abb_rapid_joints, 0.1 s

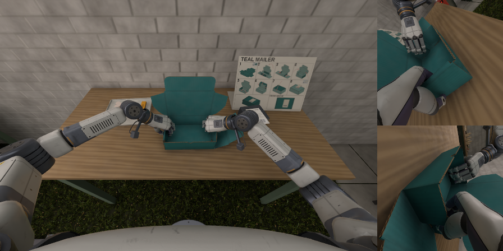R joints 29 35 -38 103 60 -56 -68, 569 -112 814, 57 3 -82, -5 100 0, 0, tips 11 40 123, 19 54 125, 3 52 125, -13 55 120, -28 50 110. L joints 57 44 -71 94 89 -53 -51, 541 119 805, 16 -2 -99, -5 100 -3, 6, tips 16 -42 121, 21 -62 125, 4 -63 125, -12 -65 121, -27 -88 109. Torso joints 658. Base. Head 0 50. Camera 126 1 1365, 64 0 -76, 0 -100 0
T_ROB_R: MoveAbsJ [29.5,35.1,-37.8,103.0,60.4,-56.5,-67.8], vmax, fine, tool0;
T_ROB_R: g_MoveTo 0.0;
T_ROB_R: Set_thumb [10.7,40.4,122.7];
T_ROB_R: Set_index [19.4,53.7,125.0];
T_ROB_R: Set_middle [3.4,52.0,124.6];
T_ROB_R: Set_ring [-12.5,55.4,119.9];
T_ROB_R: Set_little [-28.2,49.6,109.6];
T_ROB_L: MoveAbsJ [56.9,44.1,-71.1,94.2,89.4,-53.0,-51.3], vmax, fine, tool0;
T_ROB_L: g_MoveTo 6.1;
T_ROB_L: Set_thumb [16.3,-41.7,120.7];
T_ROB_L: Set_index [20.8,-62.4,125.1];
T_ROB_L: Set_middle [3.9,-63.3,125.1];
T_ROB_L: Set_ring [-11.8,-65.5,120.8];
T_ROB_L: Set_little [-27.3,-88.5,109.4];
Set_torso [657.8];
Set_base [0.0,0.0,0.0];
Set_head [0.0,49.9];

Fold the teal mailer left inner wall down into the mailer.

T_ROB_R: MoveAbsJ [29.6,34.9,-38.1,102.3,60.7,-56.7,-68.3], vmax, fine, tool0;
T_ROB_R: Set_thumb [17.9,66.2,110.7];
T_ROB_R: Set_index [19.6,38.7,118.5];
T_ROB_R: Set_middle [4.3,44.7,121.0];
T_ROB_R: Set_ring [-12.5,55.2,119.8];
T_ROB_R: Set_little [-28.0,49.6,109.6];
T_ROB_L: MoveAbsJ [54.4,46.2,-70.5,98.3,84.1,-46.0,-52.6], vmax, fine, tool0;
T_ROB_L: g_MoveTo 0.0;
T_ROB_L: Set_thumb [17.3,-49.7,117.7];
T_ROB_L: Set_index [20.8,-55.4,123.1];
T_ROB_L: Set_middle [3.8,-58.2,123.1];
T_ROB_L: Set_ring [-11.9,-65.9,120.2];
T_ROB_L: Set_little [-27.5,-89.3,109.5];
Set_base [0.0,-0.1,0.0];
